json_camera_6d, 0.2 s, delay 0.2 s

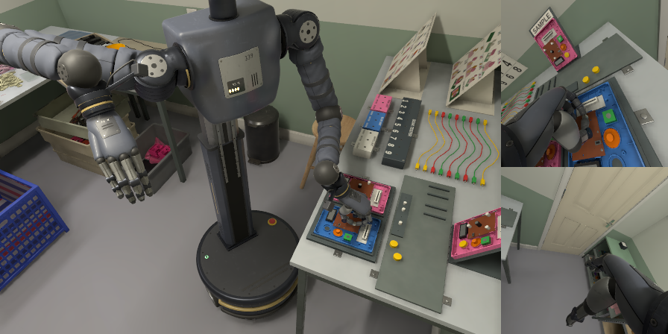R -232 16 705, 7 73 68, 51 56 -65, 96, tips 15 -12 123, 21 106 124, 4 106 125, -13 107 122, -28 104 102. L 330 182 1096, 8 73 68, -96 -13 24, 0, tips 18 -35 106, 19 -56 108, 7 -45 63, -10 -43 56, -22 -41 51. Base. Camera 1740, -7 -73 -68
{"right": {"position": [-0.232, 0.016, 0.705], "rotation": [0.857, -0.396, 0.330, 0.511, 0.560, -0.652], "gripper": 0.096, "thumb": [0.015, -0.012, 0.123], "index": [0.021, 0.106, 0.124], "middle": [0.004, 0.106, 0.125], "ring": [-0.013, 0.107, 0.122], "little": [-0.028, 0.104, 0.102]}, "left": {"position": [0.330, 0.182, 1.096], "rotation": [-0.263, 0.674, -0.690, -0.962, -0.126, 0.243], "gripper": 0.000, "thumb": [0.018, -0.035, 0.106], "index": [0.019, -0.056, 0.108], "middle": [0.007, -0.045, 0.063], "ring": [-0.010, -0.043, 0.056], "little": [-0.022, -0.041, 0.051]}, "base": [0.000, 0.000, 0.000]}

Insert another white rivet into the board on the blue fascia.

{"right": {"position": [-0.231, 0.015, 0.705], "rotation": [0.857, -0.396, 0.331, 0.511, 0.560, -0.652], "gripper": 0.096, "thumb": [0.015, -0.012, 0.123], "index": [0.021, 0.106, 0.124], "middle": [0.004, 0.106, 0.125], "ring": [-0.013, 0.107, 0.122], "little": [-0.028, 0.104, 0.102]}, "left": {"position": [0.331, 0.187, 1.100], "rotation": [-0.265, 0.674, -0.690, -0.962, -0.130, 0.242], "gripper": 0.000, "thumb": [0.019, -0.041, 0.103], "index": [0.020, -0.050, 0.105], "middle": [0.007, -0.045, 0.064], "ring": [-0.011, -0.044, 0.055], "little": [-0.021, -0.041, 0.051]}, "base": [0.000, 0.000, 0.000]}
